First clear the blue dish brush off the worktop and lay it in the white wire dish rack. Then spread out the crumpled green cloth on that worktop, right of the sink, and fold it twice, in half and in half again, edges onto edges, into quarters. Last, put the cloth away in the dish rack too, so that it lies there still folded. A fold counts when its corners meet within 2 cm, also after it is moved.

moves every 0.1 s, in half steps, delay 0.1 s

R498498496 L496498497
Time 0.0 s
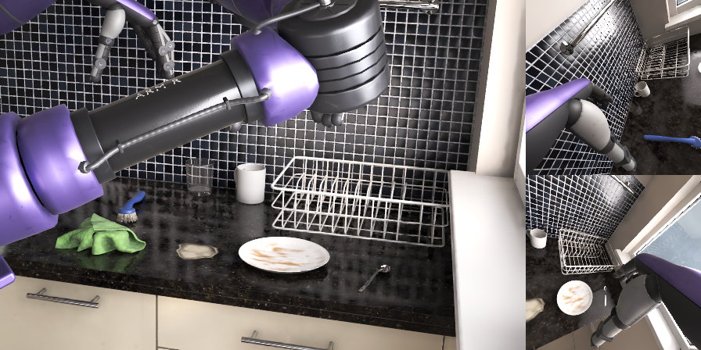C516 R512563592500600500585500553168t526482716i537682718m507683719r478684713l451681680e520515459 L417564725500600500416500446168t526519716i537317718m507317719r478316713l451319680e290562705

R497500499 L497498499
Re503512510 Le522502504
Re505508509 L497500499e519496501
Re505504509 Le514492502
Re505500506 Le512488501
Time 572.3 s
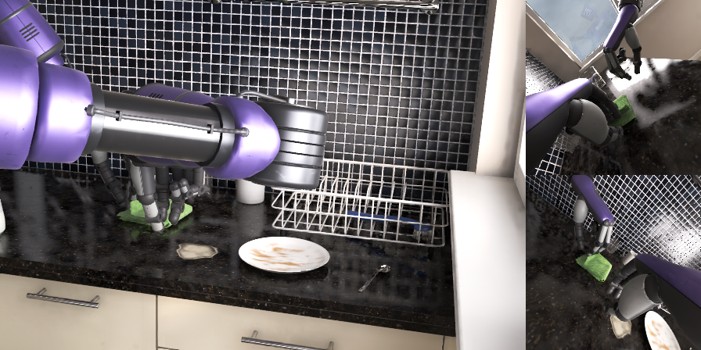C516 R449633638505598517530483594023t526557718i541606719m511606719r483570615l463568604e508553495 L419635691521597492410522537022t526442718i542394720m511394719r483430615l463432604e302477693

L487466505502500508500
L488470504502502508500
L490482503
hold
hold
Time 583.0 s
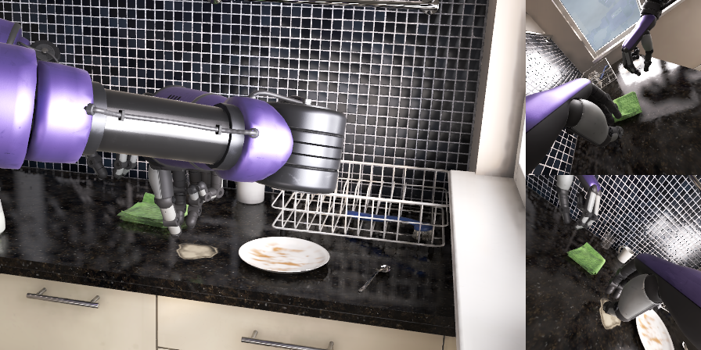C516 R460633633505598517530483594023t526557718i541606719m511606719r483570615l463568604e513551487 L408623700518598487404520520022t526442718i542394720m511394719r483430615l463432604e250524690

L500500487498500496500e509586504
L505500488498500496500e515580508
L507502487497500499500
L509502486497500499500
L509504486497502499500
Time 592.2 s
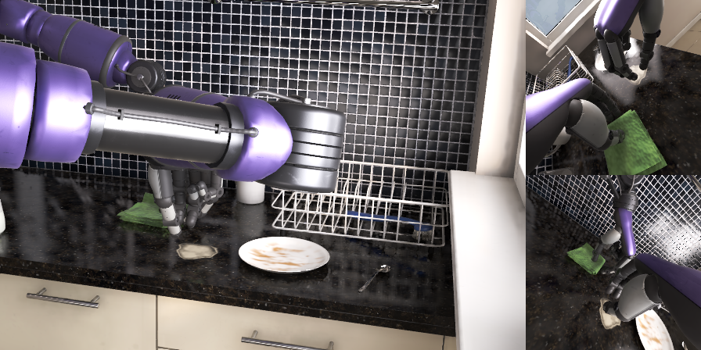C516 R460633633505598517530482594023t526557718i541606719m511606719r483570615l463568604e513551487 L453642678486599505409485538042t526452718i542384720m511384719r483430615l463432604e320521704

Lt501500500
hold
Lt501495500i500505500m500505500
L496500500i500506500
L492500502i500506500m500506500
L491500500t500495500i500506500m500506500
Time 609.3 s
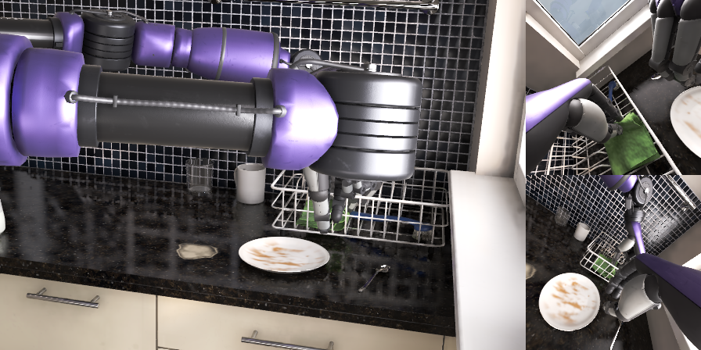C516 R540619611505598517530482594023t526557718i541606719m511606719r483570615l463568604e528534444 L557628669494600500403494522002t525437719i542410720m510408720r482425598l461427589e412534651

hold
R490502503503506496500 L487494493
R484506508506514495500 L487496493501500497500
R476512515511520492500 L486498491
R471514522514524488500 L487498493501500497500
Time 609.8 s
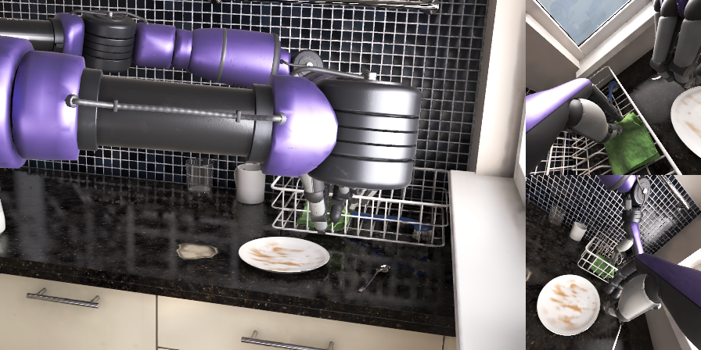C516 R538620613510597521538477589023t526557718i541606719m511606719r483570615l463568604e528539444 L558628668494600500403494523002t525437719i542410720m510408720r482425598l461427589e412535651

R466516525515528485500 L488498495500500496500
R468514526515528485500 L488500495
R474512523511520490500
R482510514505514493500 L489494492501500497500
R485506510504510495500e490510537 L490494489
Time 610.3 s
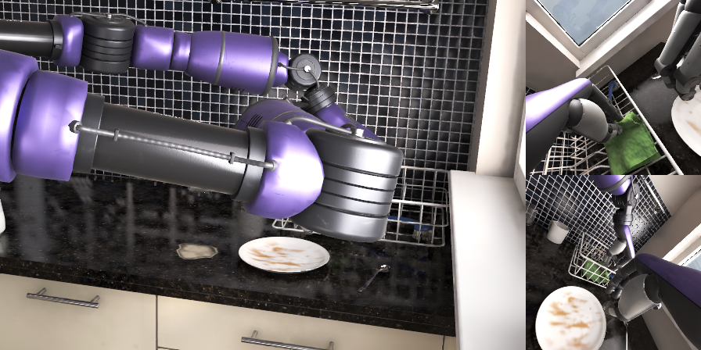C516 R533623619525592529554462575023t526557718i541606719m511606719r483570615l463568604e524555452 L558630669496600500403496523002t525437719i542410720m510408720r482425598l461427589e411536652

R476506515505508497500e498454548 L487494493501498497500
R479502516504508495500e501404563 L489494497
R490502507502510495500e497380572 L489496497501500497500
R494504505503510496500e485366584 L490496494
R495506503503512496500e472380594 L489496492501500497500
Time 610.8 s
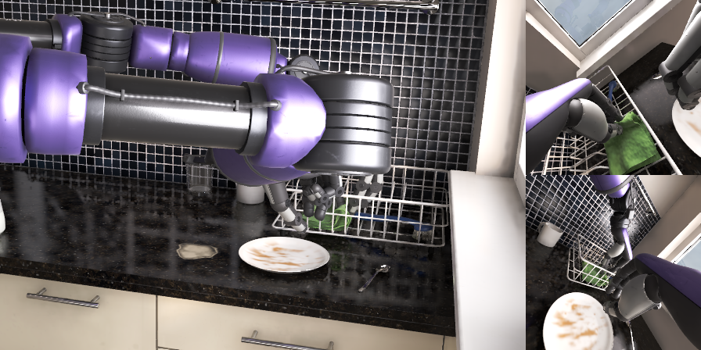C516 R530624623531589533559454567023t526557718i541606719m511606719r483570615l463568604e524531466 L558630668497600500403497523002t525437719i542410720m510408720r482425598l461427589e410536653

R492502506500514496500e467410592 L489494497
R490496512501512493500e465446584 L490494498
R485504515501514493500e461474586
R482506518504520491500e456496593 L495496494501500497500
R474510520506522490500e455520591 L488496495501500497500
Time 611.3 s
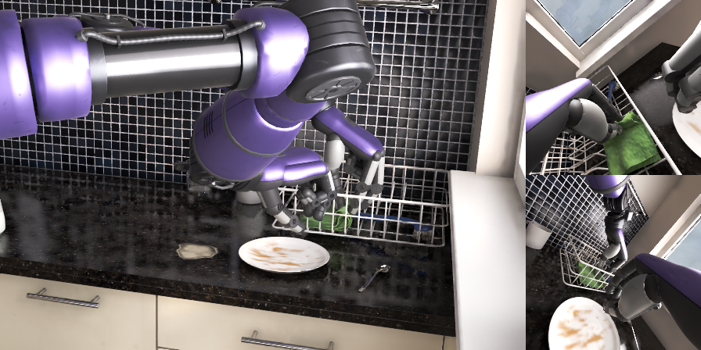C516 R529625626541585534565447555023t526557718i541606719m511606719r483570615l463568604e515517485 L559631668498600499403498523002t525437719i542410721m510408720r482425598l461427589e410536653

R473510518505518493500e462534574 L487500493
R484508513502514495500
L493494495501500497500
R495500498499502498500
hold
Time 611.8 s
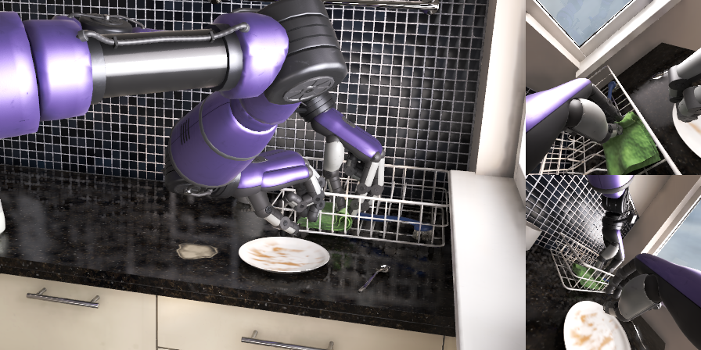C516 R526627629548582532568442546023t526557718i541606719m511606719r483570615l463568604e510520496 L559632668499600499403500523002t525437719i542410721m510408720r482425598l461427589e409537655

hold
hold
hold
R497498499 L488494495
hold
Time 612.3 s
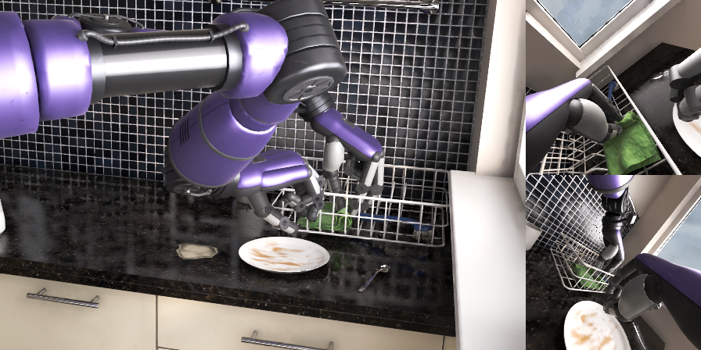C516 R526627629548582532568442546023t526557718i541606719m511606719r483570615l463568604e510520496 L559632668500600499403500523002t525437719i542410721m510408720r482425598l461427589e409537655

L490492494
hold
hold
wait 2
R502498499495498496500
R507498496489494492500
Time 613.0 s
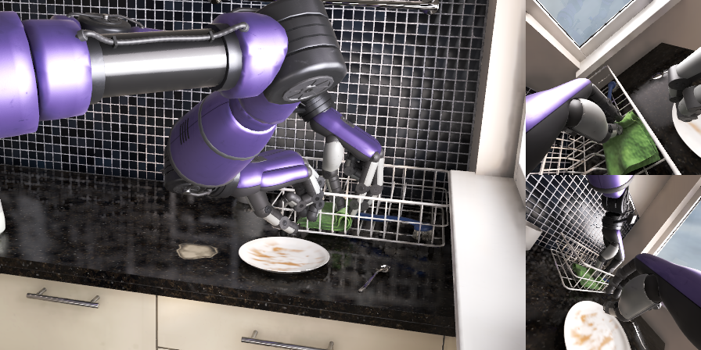C516 R526627629548582532567442546023t526557718i541606719m511606719r483570615l463568604e510520496 L559632668500600499403500523002t525437719i542410721m510408720r482425598l461427589e409537655

R512496496483490489500
R513496495476490485500
R515498494474488484500
R516496496473488483500
R518498495473488483500e495500507
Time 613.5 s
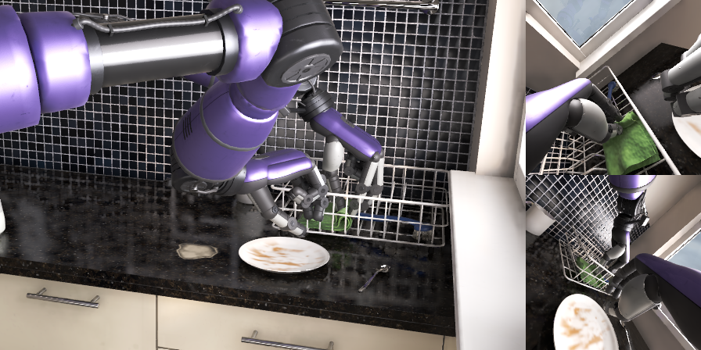C516 R531627627556580521554445564023t526557718i541606719m511606719r483570615l463568604e507511499 L558632668500600499403500523002t525437719i542410721m510408720r482425598l461427589e409537655

R515496494475486482500e505522497
R516500492476486483500e510528493 L491494496
R517500493476488483500e508524494
R517500493476488483500e503520501
R517500493475486482500e504518498
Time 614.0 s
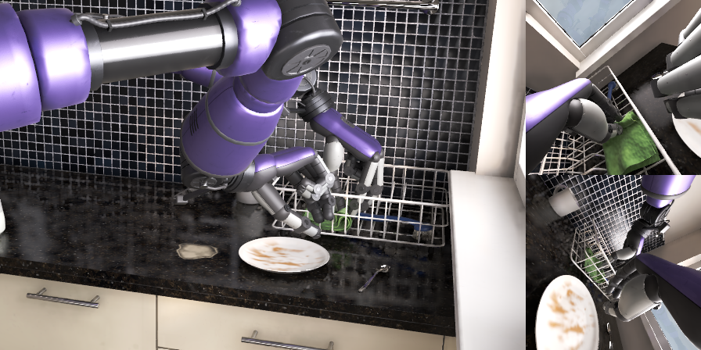C516 R536627625567573508537457582023t526557718i541606719m511606719r483570615l463568604e507512498 L559632668500600499403500523002t525437719i542410721m510408720r482425598l461427589e408537655

R518498495475486482500e505524497
R519500493476486483500e510532493
R516500492476486483500e511530490
R516502492476486483500e510536493
R519502493476486483500e507534496
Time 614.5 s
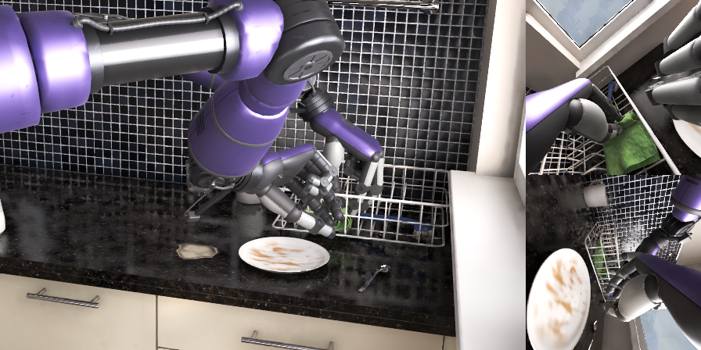C516 R542627623579562500520475595023t526557718i541606719m511606719r483570615l463568604e509514496 L558632668500600499403500523002t525437719i542410721m510408720r482425598l461427589e408537656

R518504491476488483500e501520502
R516502492478488484500e504522498
R512498494482488487500e508532494
R510500493486492491500e503526501
R506502495490494494500e498516505
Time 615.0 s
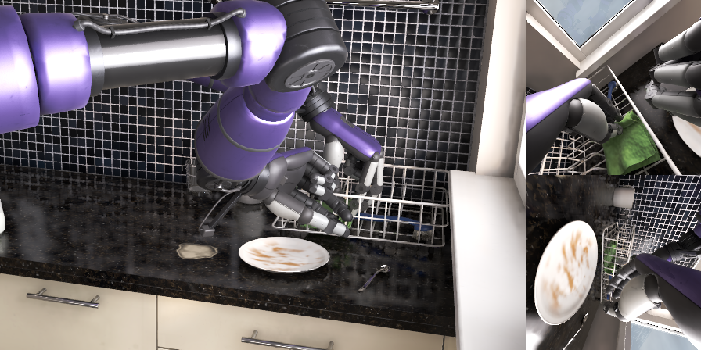C516 R548627621587549496507495600023t526557718i541606719m511606719r483570615l463568604e510516495 L559632668500600499403500523002t525437719i542410721m510408720r482425598l461427589e408537655

hold
hold
R496496497500500500500
hold
hold
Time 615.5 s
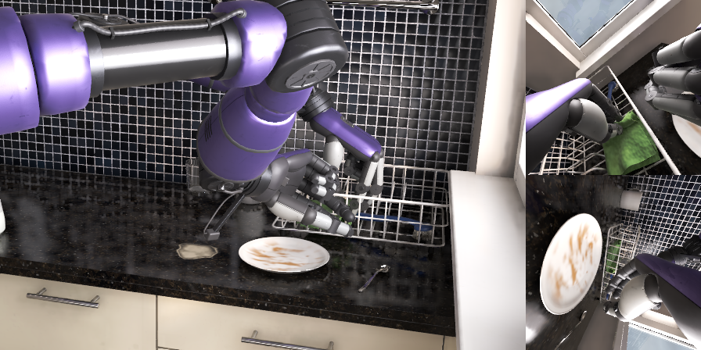C516 R549627621588546497505498600023t526557718i541606719m511606719r483570615l463568604e510515495 L559632668500600499403500523002t525437719i542410721m510408720r482425598l461427589e409537655

L493492495
L496490493
L498490492
L497490490
R499500498
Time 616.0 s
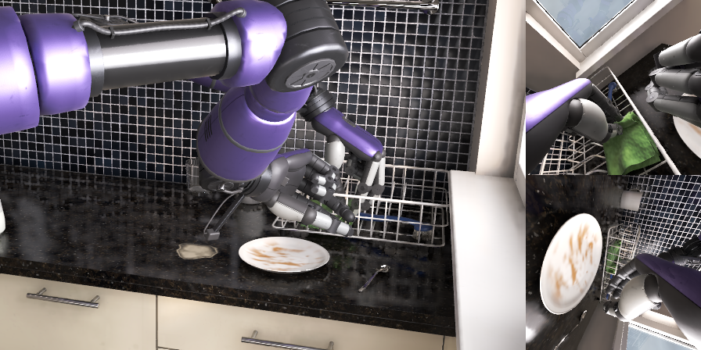C516 R549627621588547497505498600023t526557718i541606719m511606719r483570615l463568604e510515495 L560632668499600499403500523002t525437719i542410721m510408720r482425598l461427589e411537652

L490492494
hold
hold
hold
hold
hold
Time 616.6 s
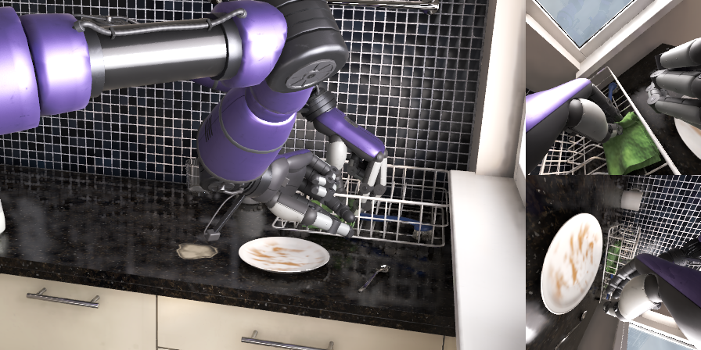C516 R549627621588547497505498600023t526557718i541606719m511606719r483570615l463568604e510516495 L560632667499600499403500523002t525437719i542410721m510408720r482425598l461427589e411537652

L487490496
hold
L488492495500500500500
hold
L486494491
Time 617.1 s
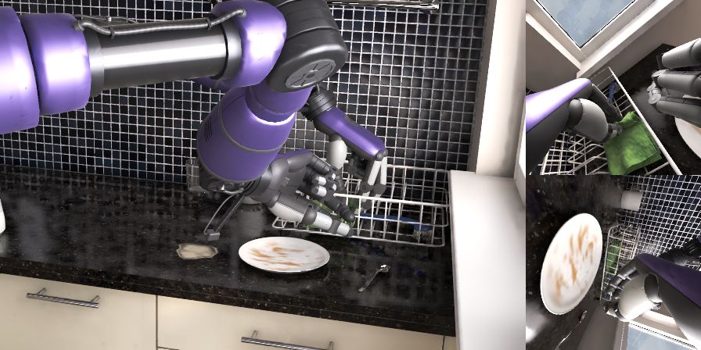C516 R549627621588547497505498600023t526557718i541606719m511606719r483570615l463568604e510516495 L561631668499600498403500523002t525437719i542410721m510408720r482425598l461427589e412538650

hold
Lt500491498
Lt503476492
Lt503476492
Lt503476492
hold
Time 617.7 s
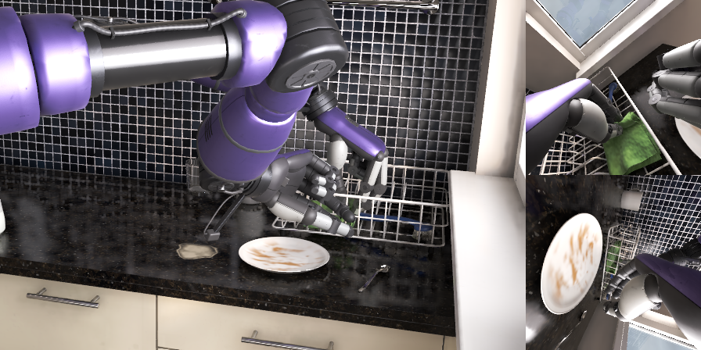C516 R549627621588547497505498600023t526557718i541606719m511606719r483570615l463568604e510516495 L561631668499600499403499523002t525438719i542410720m510409720r482425598l461427589e412538650

hold
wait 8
Li499495501m499495500
hold
Li499495501m499495500
Lt504478493i499495501m498495500
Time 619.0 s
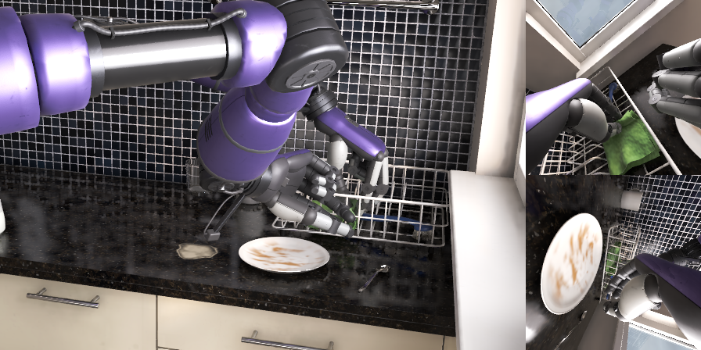C516 R549627621588547497505498600023t526557718i541606719m511606719r483570615l463568604e510516495 L561631668499600499403500523002t526429716i542401723m509400721r482425598l461427589e412538650

Lt504479492i499495501m498498499
Lt504480492i499495500
Lt504483493i498495501m499503498
Li498495501
Li498495500
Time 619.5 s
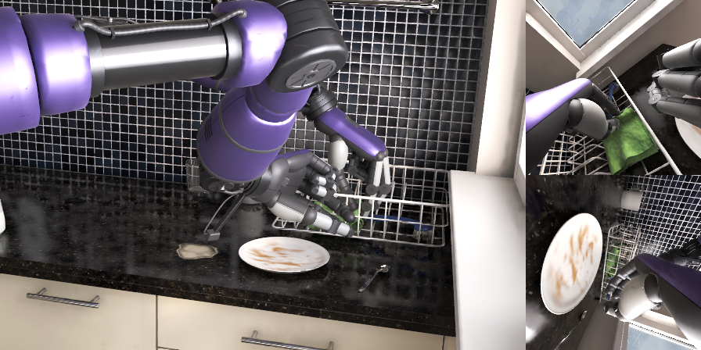C516 R549627621588547497505498600023t526557718i541606719m511606719r483570615l463568604e510516495 L561631668499600499403499523000t529415712i540387725m507393722r482425598l461427589e412538650

Lt502490495i498495500
Li498496500
Li498503499
Li499504499
Lt500493497
Li500505499
hold
L490492494502498495500
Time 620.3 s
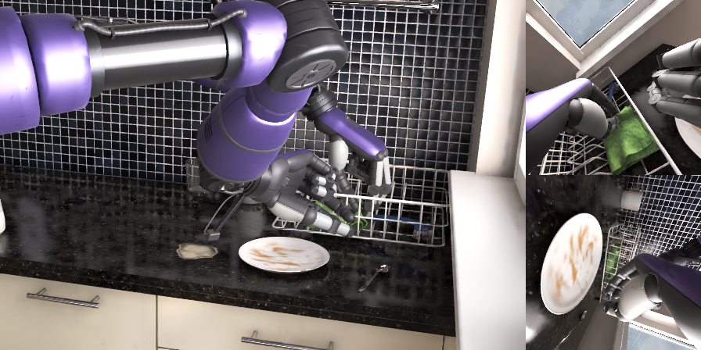C516 R549627621588547497505498600023t526557718i541606719m511606719r483570615l463568604e510516495 L561631668499600499403499523000t530411710i538384724m506392722r482425598l461427589e412538650

L495492494501498488500i499505499
L496492497499498485500
L498492496496500484500
L500492496495500487500
L502492495496500488500
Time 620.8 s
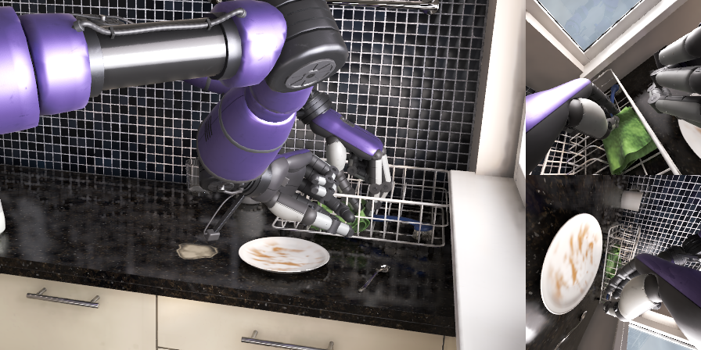C516 R549627621588547497505498600023t526557718i541606719m511606719r483570615l463568604e510516495 L562631668509600498403509523000t530411710i538384724m506392722r482425598l461427589e404538660

hold
hold
L495490496499500498500
hold
hold
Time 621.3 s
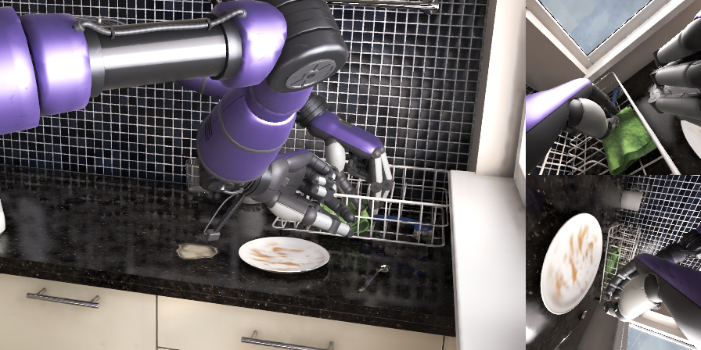C516 R549627621588547497505498600023t526557718i541606719m511606719r483570615l463568604e510516495 L564631667513599496404514523000t530411710i538384724m506392722r482425598l461427589e403540662

hold
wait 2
Lt495520507i498495500m501495499
Lt496519506
Lt496519506m501495499
Lt497515503i500495500m500495499
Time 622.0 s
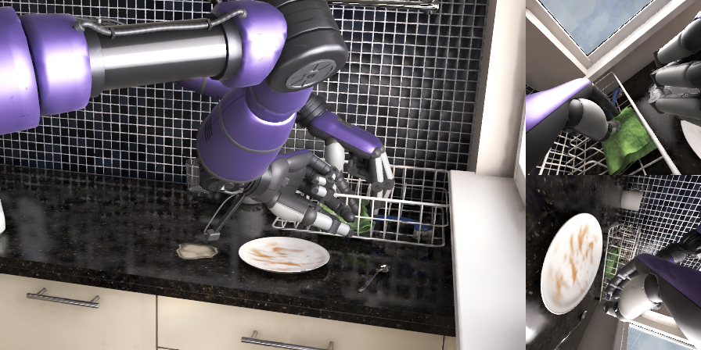C516 R549627621588547497505498600023t526557718i541606719m511606719r483570615l463568604e510516495 L564631667513599496404514523019t526429715i536379724m507387721r482425598l461427589e403540662

Lt498511502i500495500m500495499
Lm500495499
Li500495500m500495499
Li500495500m500495499
Lm500495499
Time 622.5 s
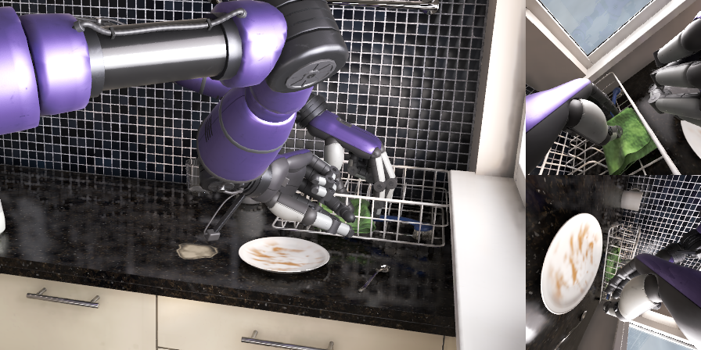C516 R549627621588547497505498600023t526557718i541606719m511606719r483570615l463568604e510516495 L563631667513599496404514523037t524439717i536372724m507380719r482425598l461427589e403540662

Li500495500m500494500
Li500495499m500493500
Lm500493500
L495490498i501495499m500493500
L495476498i501495499m500492500
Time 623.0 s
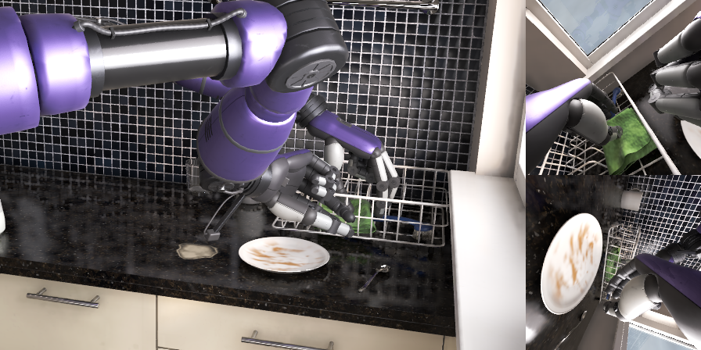C516 R549627621588547497505498600023t526557718i541606719m511606719r483570615l463568604e510516495 L563631667513599496404514523046t524440717i536365723m507370719r482425598l461427589e403540662

L495458498m500493501
L494446497i500496499
L492442497i500496499
L491444500i500496499
L491444500501500502500i500496499
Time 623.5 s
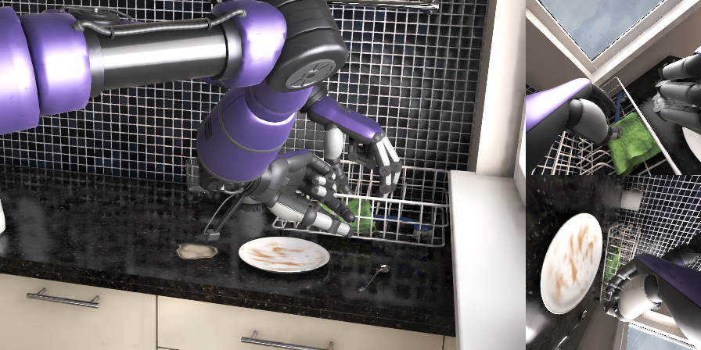C516 R549627621588547497505498600023t526557718i541606719m511606719r483570615l463568604e510516495 L563619667514599497404514522053t524440717i537358722m507363720r482425598l461427589e401532665

L488446499i500496499
L487446498502500504500
L487446500i500500499
L488446499500500504500
L489452501i500502499
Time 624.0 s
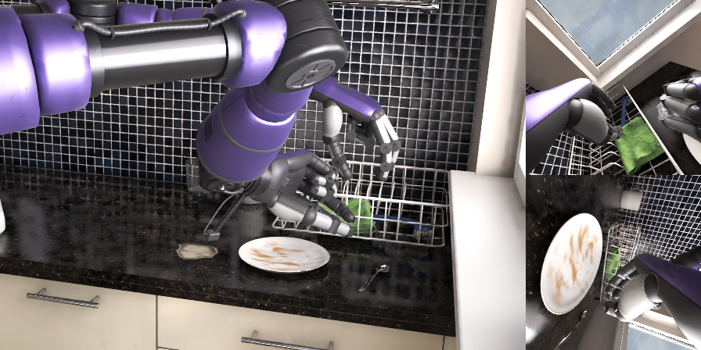C516 R549627621588547497505498600023t526557718i541606719m511606719r483570615l463568604e510516495 L560606668512599497403512522054t524440717i537356720m507363720r482425598l461427589e399523667

L490460498i500503499
L493476499501500502500
L495490498
hold
hold
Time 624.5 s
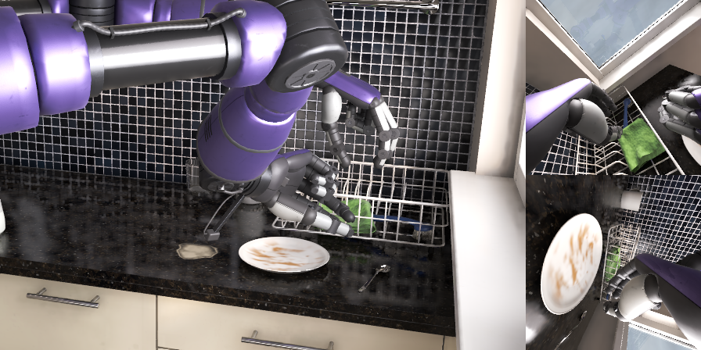C516 R549627621588547497505498600023t526557718i541606719m511606719r483570615l463568604e510516495 L560602668510599497403511522053t524440717i537359719m507363720r482425598l461427589e398521667

hold
hold
R496482497t500492500i500508500m500508500 L478486500t502527500i505509500m504505500r500505518l502505516
R498468496t500484500i500516500m500516500 L456478503t502528500i505506500m504502500e489494510
R495450496t500483500i500517500m500517500 L433464506t502527500r501503514e467482528
